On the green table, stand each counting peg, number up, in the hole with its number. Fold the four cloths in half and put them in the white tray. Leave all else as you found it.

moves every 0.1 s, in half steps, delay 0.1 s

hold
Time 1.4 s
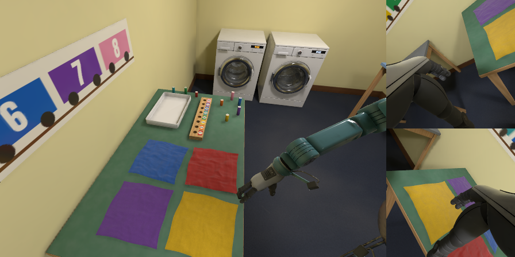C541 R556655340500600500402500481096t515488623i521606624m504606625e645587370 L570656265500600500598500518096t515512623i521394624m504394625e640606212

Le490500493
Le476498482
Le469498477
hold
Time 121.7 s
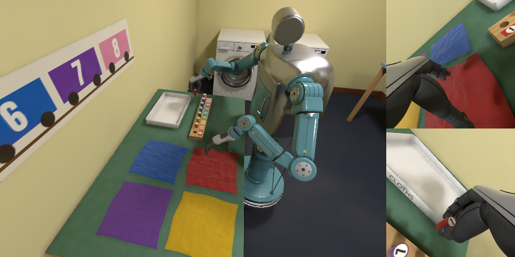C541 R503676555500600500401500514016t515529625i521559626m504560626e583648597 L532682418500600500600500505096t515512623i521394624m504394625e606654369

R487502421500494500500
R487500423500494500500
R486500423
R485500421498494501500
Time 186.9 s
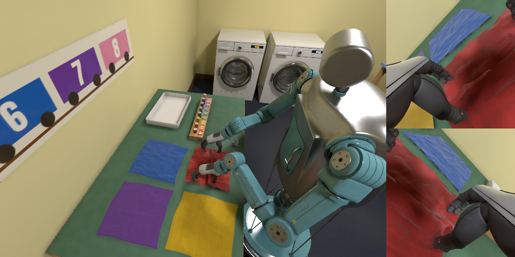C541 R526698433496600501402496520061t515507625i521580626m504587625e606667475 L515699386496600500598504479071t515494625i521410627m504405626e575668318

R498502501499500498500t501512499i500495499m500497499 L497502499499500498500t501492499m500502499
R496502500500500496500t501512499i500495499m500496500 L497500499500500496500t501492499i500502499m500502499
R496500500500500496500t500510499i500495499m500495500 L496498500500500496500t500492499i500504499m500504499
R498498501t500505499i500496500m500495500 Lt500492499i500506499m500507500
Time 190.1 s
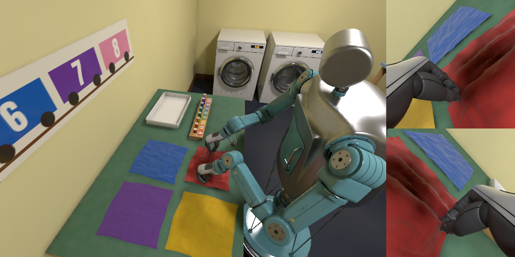C541 R525698433500600500402500520000t515537626i521550626m504548626e604666474 L514698386500600500598500479000t515458626i522448626m504450625e574668319

Lt502484495i498512496m501505498
Lt502484495
hold
hold
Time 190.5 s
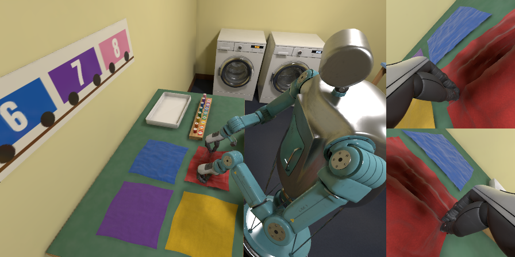C541 R525698433500600500402500520000t515537625i521550625m504548626e604666474 L514698386500600500598500479000t514456625i521449626m505451625e574668319

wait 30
R500498500 L500498500
R500496500 L500494500
R500488500 L500488500
R500482500 L500484500
R499480498 L500482500
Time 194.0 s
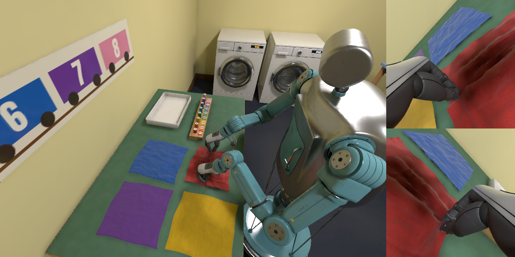C541 R525697433500600500402500520000t515537625i521550625m504548626e604666474 L514697386500600500598500479000t514456625i521449626m505451625e573668319

R499482498 L500482500
R500486500 L500486500
R500492500 L500492500t501500499i500501499m500499500
R500496500 L500496500t501501499i501500500m499499500
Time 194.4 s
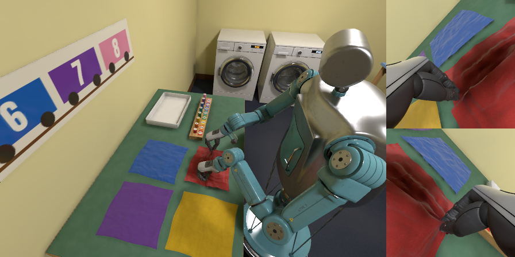C541 R525693433500600500402500520000t515537625i521550625m504548626e603666474 L514693386500600500598500479000t514456625i521449626m505451625e572667320

Lt500501499m499499500
Lt500498498i500502499
Lt500497499i500503499m500501500
Lt501496499
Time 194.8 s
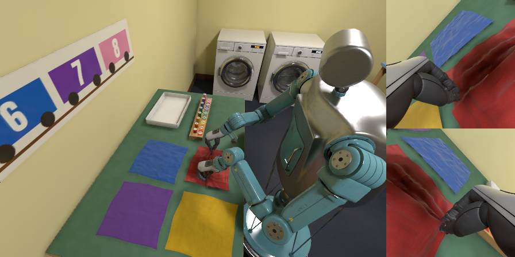C541 R525693433500600500402500520000t515537625i521550625m504548626e603666474 L514693386500600500598500479000t514458624i522448626m504450625e572667320

Lt501495499i500503499m501501499
Lt501496499i499503499
hold
hold
hold
hold
hold
Li500503499
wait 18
Li500502499
hold
Rt500508498i500499500m500504501 Lt500505500i500494501m499493502
Rt499481502i502525504m499529504 Lt499529503i502473504m499470505
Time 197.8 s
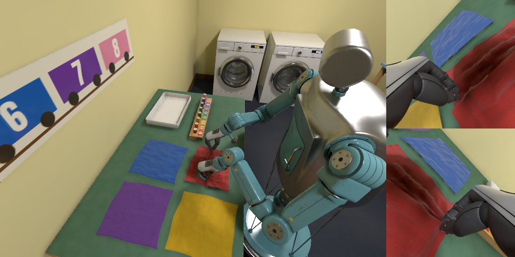C541 R525693433500600500402500520000t515537625i521550626m504548626e603666474 L514693386500600500598500479000t515458625i522448626m505450625e572667320

Rt500457499i501544502m500552501 Lt499546501i500452500m500450502
Rt501453498i500547499 Lt500548497i499459498m500459499
Rt501467496i499531496 Lt501531495i498472494
Ri499518496m501514497 Lm500488496
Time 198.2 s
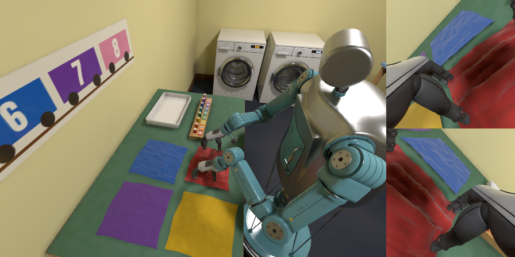C541 R525693433500600500402500520083t515497625i521593628m504596628e603666474 L514693386500600500598500479086t514504625i522402627m504403628e572667320

Ri500510497 Lt501505499m500493498
hold
hold
hold
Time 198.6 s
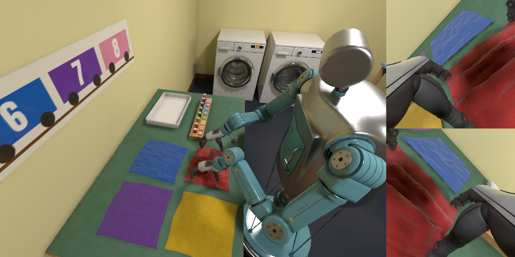C541 R525693433500600500402500520096t515488623i521604625m504606626e603666474 L514693386500600500598500479096t515512623i521398626m504394625e572667320

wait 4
L501498502
L501498502501500502500
R500498500501500502500 L500498500
hold
R503498501 L502498499
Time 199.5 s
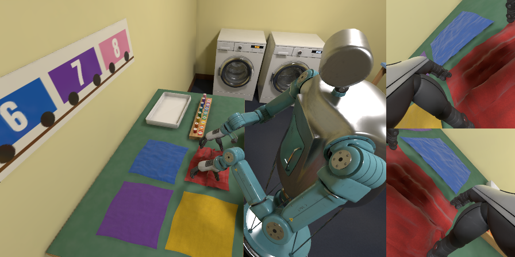C541 R525692433499600501402499520096t515488623i521604625m504606626e603666474 L514693386499600500598501479096t515512623i521398626m504394625e572667320

hold
hold
R500498500 L500498500501500502500
R500498500499500503500
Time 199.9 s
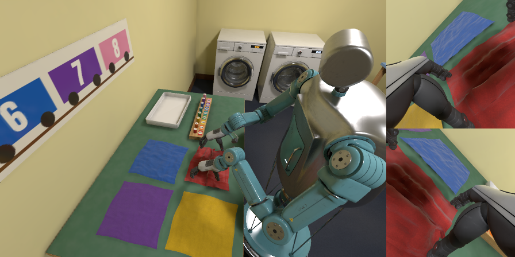C541 R526692433499600501402499520096t515488623i521604625m504606626e603666474 L514692386499600500598501479096t515512623i521398626m504394625e572667320

R500498500 L500498500
hold
R500498500 L502498499
L502498499
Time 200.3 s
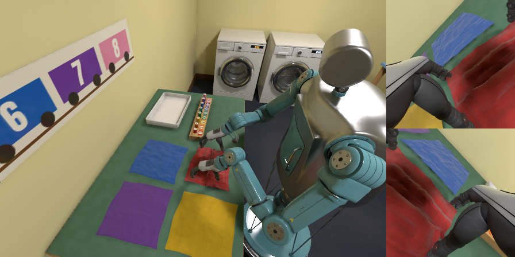C541 R526692433498600501402498520096t515488623i521604625m504606626e603666475 L514692386498600500598502479096t515512623i521398626m504394625e572667320

R502498499 L500498500501500502500
R503498501501500502500 L500498500
hold
L502498499
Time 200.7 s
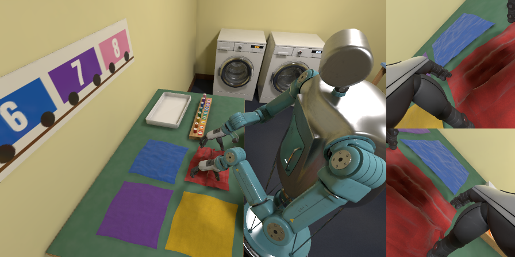C541 R526692433498600501402497520096t515488623i521604625m504606626e604666475 L515691386498600501598502479096t515512623i521398626m504394625e573667319

R500498500
L500498500499500503500
R500498500
R502498499499500503500 L501498502
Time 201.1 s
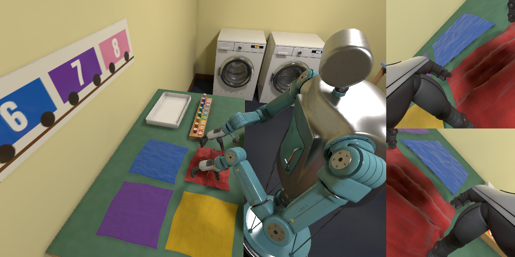C541 R526691433497600501402497520096t515488623i521604625m504606626e604666475 L515691386497600501598503479096t515512623i521398626m504394625e573667319

hold
L502498499
R500498500 L502498499
hold
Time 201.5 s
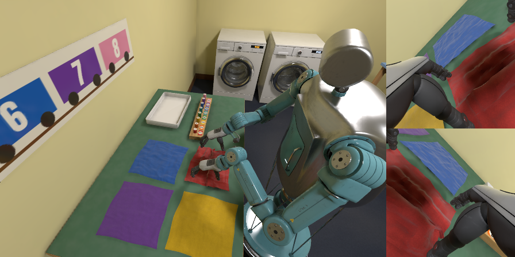C541 R526691433496600501402496520096t515488623i521604625m504606626e604666475 L515691386496600501598504479096t515512623i521398626m504394625e573667319

R500498500 L500498500501500502500
hold
hold
R500502500 L500502500
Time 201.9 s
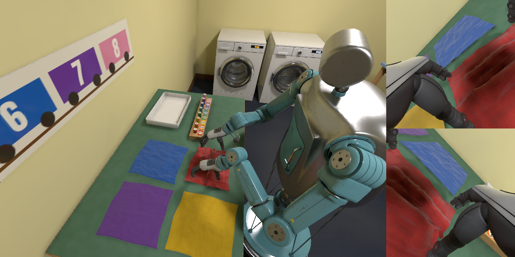C541 R526691433496600501402496520096t515488623i521604625m504606626e604666475 L515690386496600501598505479096t515512623i521398626m504394625e573668319

R501504502 L500506500
R501512502 L500512500
R500518500 L500518500
R502522499 L500522500
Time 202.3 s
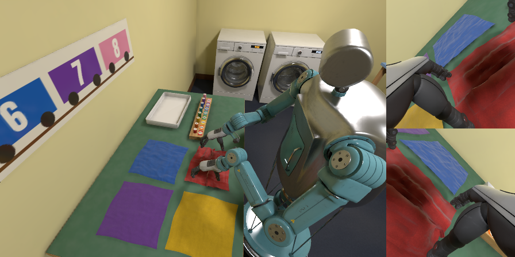C541 R526692434496600501402496520096t515488623i521604625m504606626e605666475 L515692386496600501598504479096t515512623i521398626m504394625e574668319

R502522499 L500522500
R500518500 L500518500
R500510500 L500512500
R500504500
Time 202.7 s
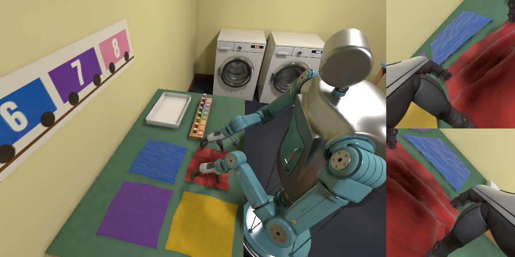C541 R526696433496600501402496520096t515488623i521604625m504606626e606667475 L515696386496600501598504479096t515512623i521398626m504394625e575668318

R500502500
hold
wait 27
L500502500
hold
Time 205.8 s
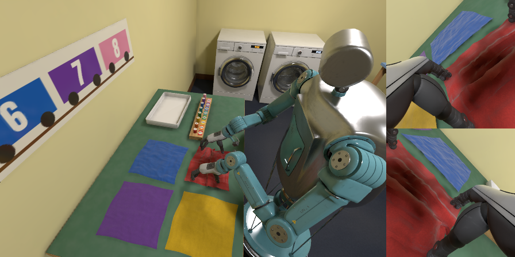C541 R526697433496600501402496520096t515488623i521604625m504606626e607667475 L515697386496600501598505479096t515512623i521398626m504394625e575669318

R500502500 L500502500
R500504500 L500502500
L500504500
R500502500
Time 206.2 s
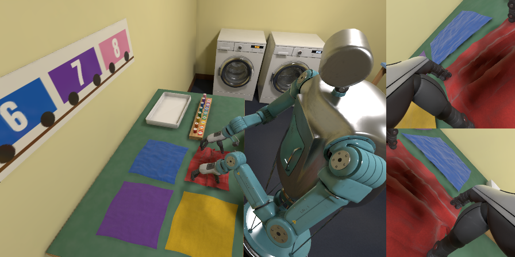C541 R526697433496600501402496520096t515488623i521604625m504606626e607667475 L515697386496600501598505479096t515512623i521398626m504394625e576669318

R500502500 L500502500
R500504500 L500502500
L500504500
R502502499
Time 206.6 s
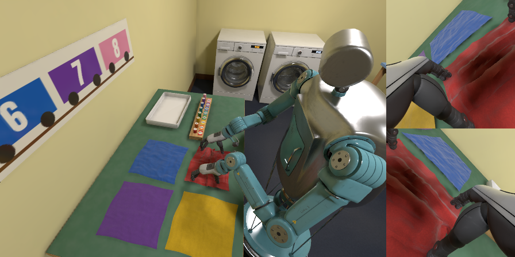C541 R526698433496600501402496520096t515488623i521604625m504606626e607667475 L515698386496600501598505479096t515512623i521398626m504394625e576669318

R503502498 L502500499
R510504497 L505500497
R515504494 L509502495
R518502492 L510502494
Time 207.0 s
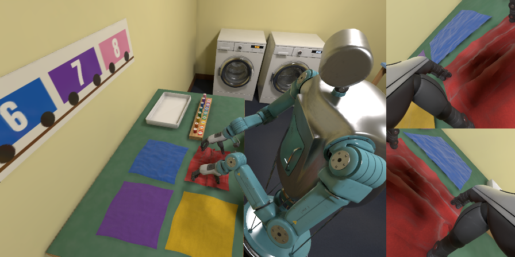C541 R528699433496600501402496520096t515488623i521604625m504606626e608668475 L516698386496600501598505479096t515512623i521398626m504394625e576669318

R520502491 L510502494
R521504492 L510504494
R521504492 L512504493
R521504492 L512502493
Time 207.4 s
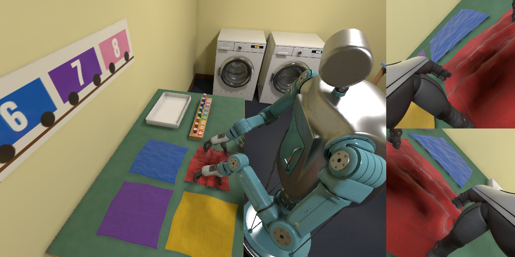C541 R532699431496600501402496520096t515489623i521604625m504606626e610669475 L518699384496600501598505479096t515512623i521398626m504394625e578669316

R523504491t500498499 L510502494
R523504491 L510504494
R523504491t500497499 L512504493
R523504491 L512504493
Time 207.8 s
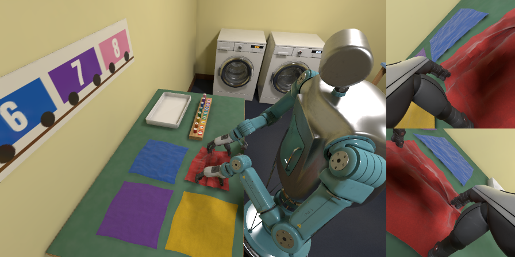C541 R537699429496600500402496520096t515489623i521604625m504606626e614670474 L520699383496600501598505479096t516511623i521398626m504394625e580670314

R523504491t501497499 L512504493
R523504491t501497499 L514504492
R522504490 L514504492t499503499
R520504491 L512504493
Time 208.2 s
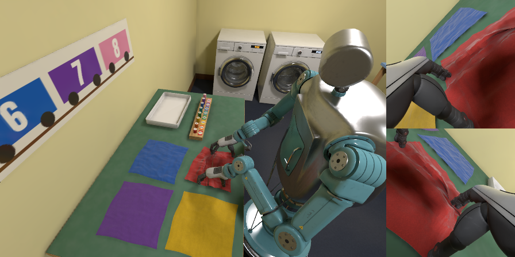C541 R541699427496600501402496520096t515489623i521604625m504607626e616671474 L523699381496600501598504479096t516510624i521398626m504394625e582670312

R517504493t501497499 L509504495
R513504495 L507504496t498504499
R508504498t502497498 L505504497t498504498
R506504499
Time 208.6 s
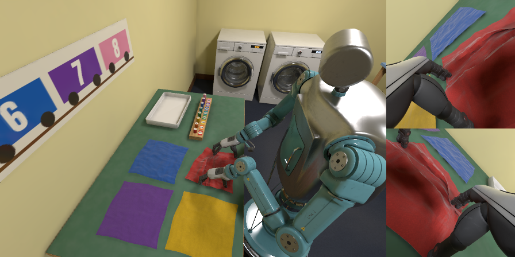C541 R544699426496600500402496521096t515488623i521604625m504607626e618671473 L524699381496600501598504479096t515512623i521398626m504394625e583670312

Rt503498499m500499500
Rt504500500m500498500
Rt504502501
Rm500497500 Lt500501500
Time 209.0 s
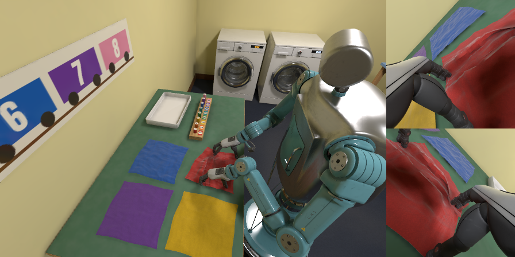C541 R544699426496600501402496520096t517487622i521604625m504607625e618671473 L524699381496600501598504479096t514513622i521398626m504394625e583670311

Rt504503501
Rt504504501
Rm499498500 Lt500501500
Lt501500500
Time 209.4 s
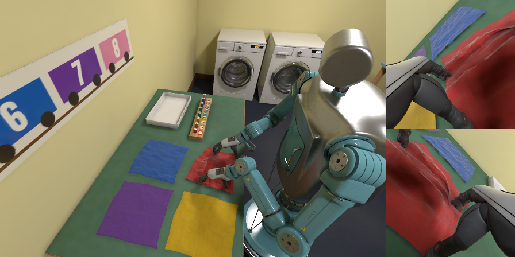C541 R544699426496600501402496520096t518488622i521604625m504606625e618671473 L524699381496600501598504479096t515514622i521398626m504394625e583670311

hold
Rt502503500m500499500 Lt500499500
hold
Rt501503500 Lt501498501
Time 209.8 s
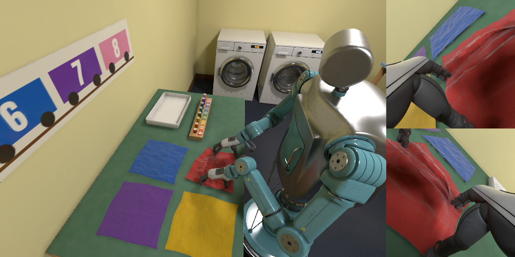C541 R544699426496600501402496520096t519489622i521604625m504606625e618671473 L524699381496600501598504479096t515514622i521398626m504394625e583670311

R500498500t500503501m500500501
R498490501t499503501 Lt501497501
R496478500501500502500
R494460501502500503500t498497501
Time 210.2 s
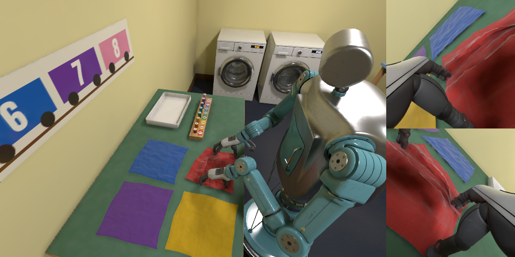C541 R544697426496600501402496520096t518492623i521604625m504606626e618671473 L524699381496600501598504479096t515514622i521398625m504394625e583670311

R482454506t498496501m501501500 Lt501497501
R458466511500502504500t498496500 Lt501496501
R436484517
R425494523502500503500t499499500
